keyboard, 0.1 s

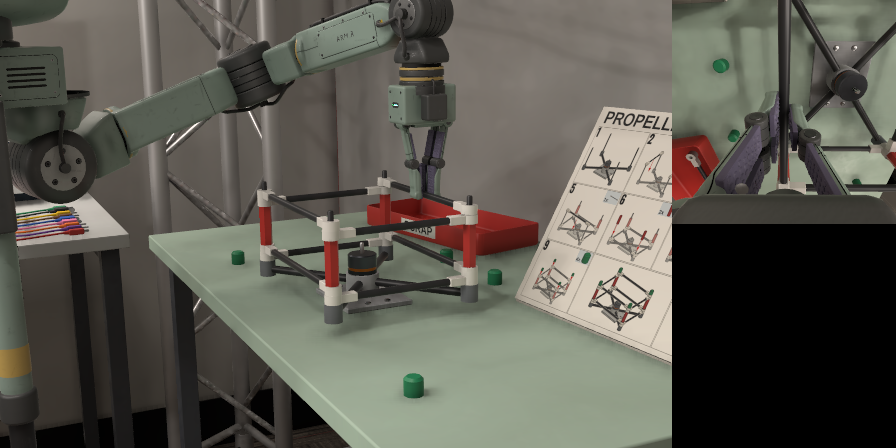R 120 234 1347, 0 100 0, -92 0 -39, 9. Base. Camera 389, -1 21 98, 100 3 0

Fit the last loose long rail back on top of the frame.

> x9
